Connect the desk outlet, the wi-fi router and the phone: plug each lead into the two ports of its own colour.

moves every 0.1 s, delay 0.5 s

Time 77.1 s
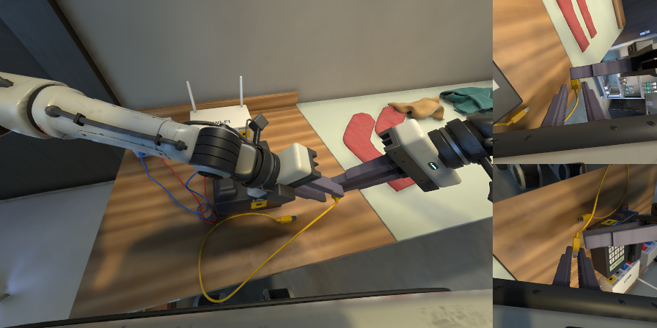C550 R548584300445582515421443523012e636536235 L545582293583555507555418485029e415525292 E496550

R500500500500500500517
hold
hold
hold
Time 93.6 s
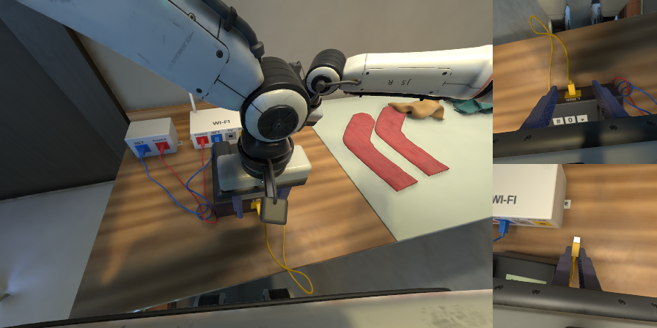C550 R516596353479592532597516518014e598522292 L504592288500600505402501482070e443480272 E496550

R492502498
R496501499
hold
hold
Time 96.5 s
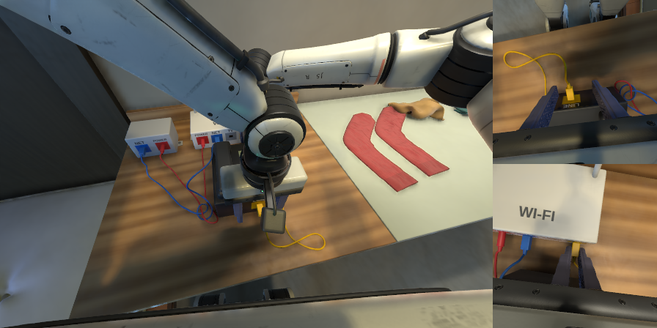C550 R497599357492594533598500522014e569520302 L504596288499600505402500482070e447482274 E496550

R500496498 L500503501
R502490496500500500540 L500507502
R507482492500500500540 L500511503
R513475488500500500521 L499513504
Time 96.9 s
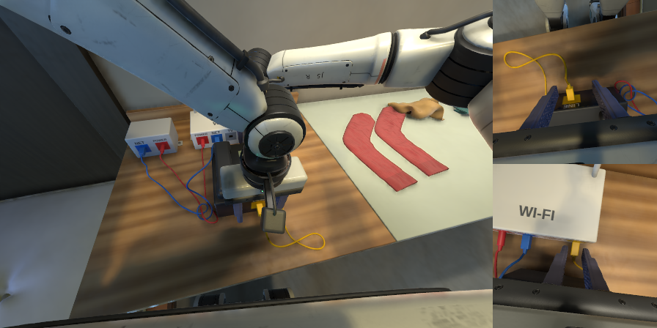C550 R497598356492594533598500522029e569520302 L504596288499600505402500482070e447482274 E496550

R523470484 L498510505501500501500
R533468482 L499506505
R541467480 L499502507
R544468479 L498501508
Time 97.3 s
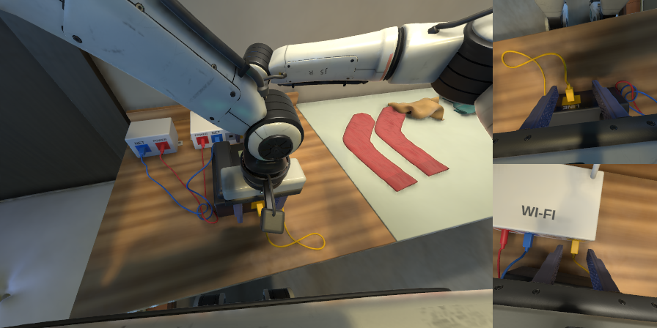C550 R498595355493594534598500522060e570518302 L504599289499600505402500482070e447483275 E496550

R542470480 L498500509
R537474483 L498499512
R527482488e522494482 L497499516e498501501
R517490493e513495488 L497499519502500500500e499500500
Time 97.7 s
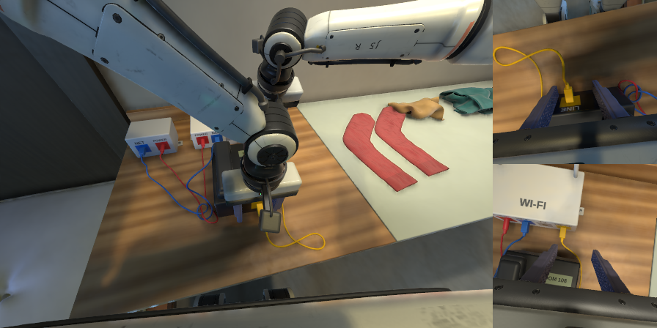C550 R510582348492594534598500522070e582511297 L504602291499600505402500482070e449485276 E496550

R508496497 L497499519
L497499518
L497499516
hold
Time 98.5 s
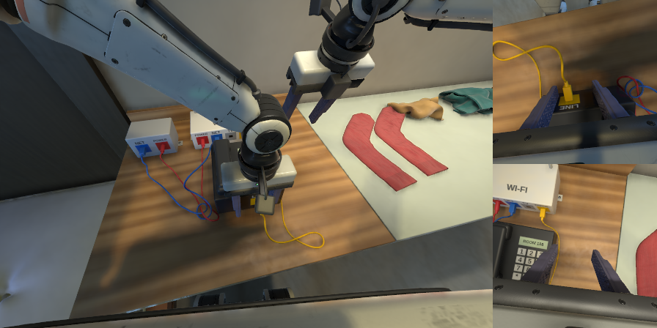C550 R530567338492594534598500522070e603506283 L503603295499600502402499482070e447488279 E496550

R499501502
hold
hold
R500501501
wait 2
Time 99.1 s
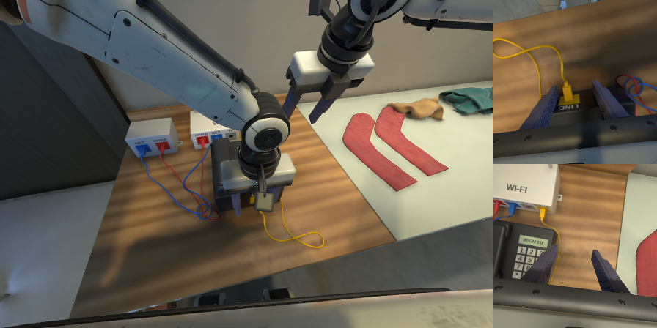C550 R530567338493594534598500522070e603506284 L503603296499600502402500482070e447488279 E496550

L498499512
L498499515
hold
L498498512
L499498508
L500497503
L501491498
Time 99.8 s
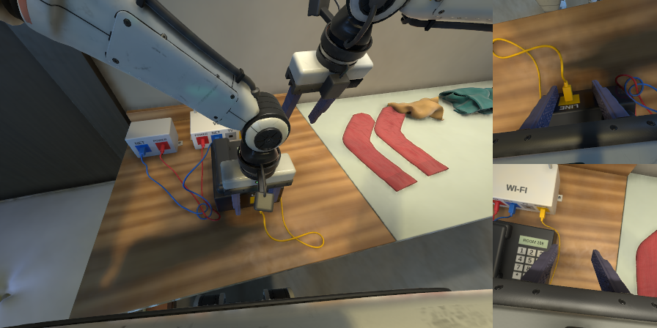C550 R530567339493594534598500522070e603506284 L503603296499600502402499482070e447488279 E496550

L502484492
L502472489
L500461491e488482484
L494457493e481481482
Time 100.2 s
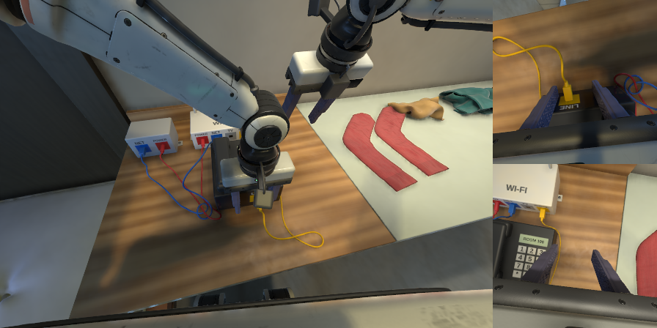C550 R530567339493594534598500522070e603506284 L502603297499600503402500482070e446488279 E496550

L487456494e474483483
L476459495e465486482
L465465495e458489480
L455474493e453493479
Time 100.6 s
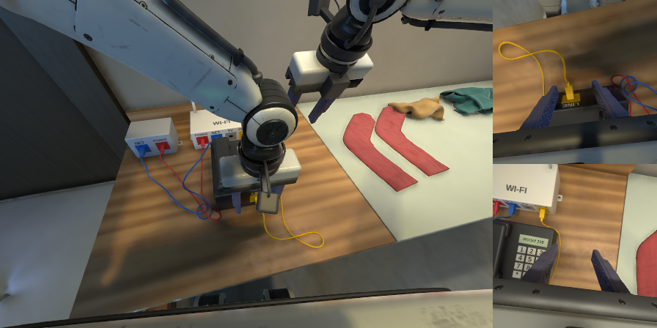C550 R530567339493594534598500522070e603506283 L503595294499600505402500482070e445484275 E496550

L450483491e450497478
L448490491e447507483
L450495492e447516486
L462498494
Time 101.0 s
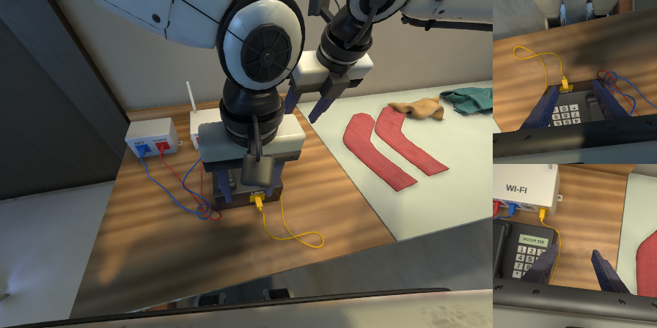C550 R530567339493594534598500522070e603506283 L497576291499600506402500483070e433476267 E496550

L476499496
L488499498
hold
hold
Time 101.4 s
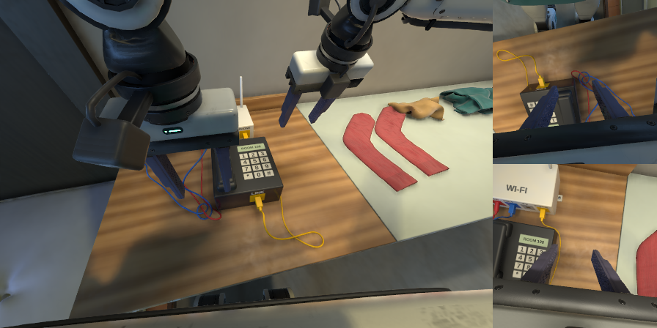C550 R530567339492594534598500522070e603506283 L476567287500600506402501483070e410475258 E496550

hold
hold
hold
hold
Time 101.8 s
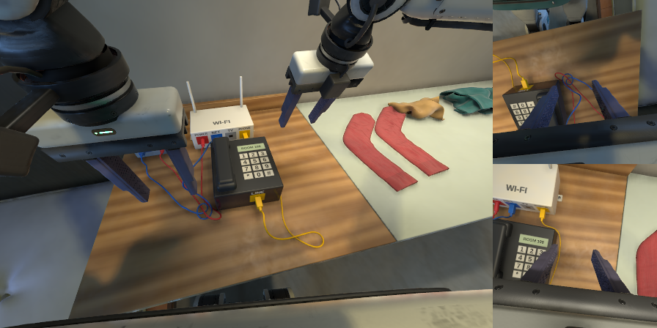C550 R530567339493594534598500522070e603506283 L464566285499600505402500483070e398480253 E496550

hold
hold
hold
hold
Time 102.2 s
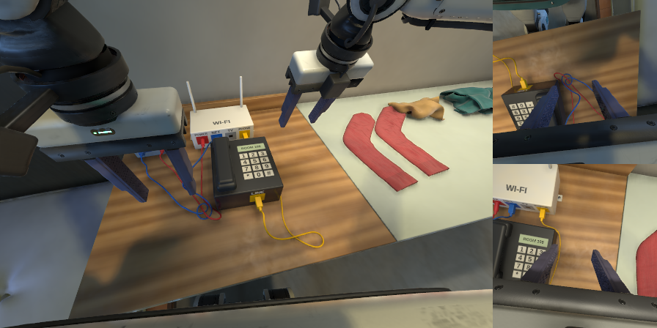C550 R530567339493594534598500522070e603506283 L464566285499600505402500483070e398480253 E496550

hold
hold
hold
hold
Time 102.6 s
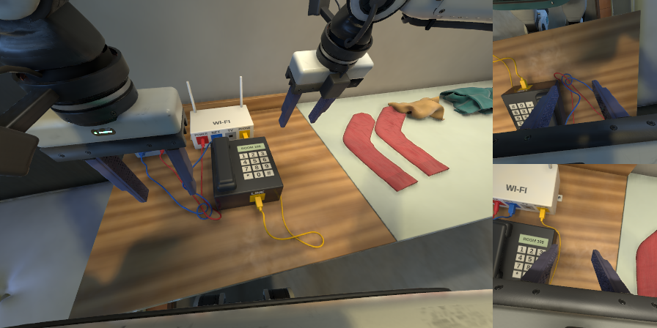C550 R530567339493594534598500522070e603506283 L464566285499600505402500483070e398480253 E496550

hold
hold
hold
hold
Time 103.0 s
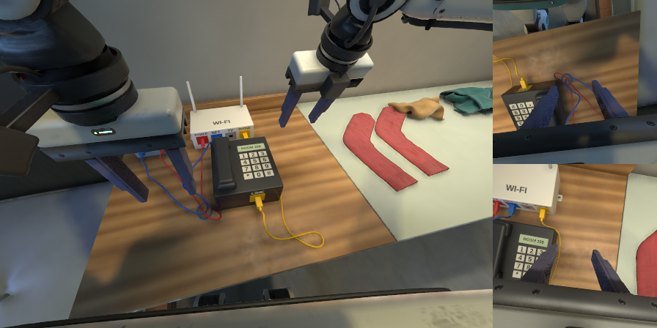C550 R530567339493594534598500522070e603506283 L464566285499600505402500483070e398480253 E496550

done
